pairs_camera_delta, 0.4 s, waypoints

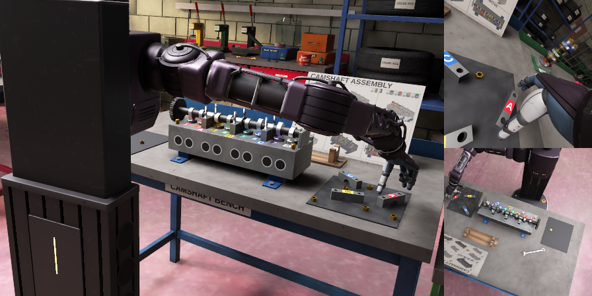R 438 101 1059, -5 95 31, 89 -10 45, 81, tips 13 -11 103, 20 89 104, 5 90 105, -8 34 56, -18 33 50. Base. Camera 445, 5 -95 -31

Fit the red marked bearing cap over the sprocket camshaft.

position x=-1 y=+21 z=+7 thumb thumb_x=+0 thumb_y=+0 thumb_z=+0 index index_x=+0 index_y=+0 index_z=+1 middle middle_x=+0 middle_y=+0 middle_z=-1 ring ring_x=+0 ring_y=+0 ring_z=+0 little little_x=+0 little_y=+0 little_z=+0 | base forward=+0 left=+0 turn_left=+0.0
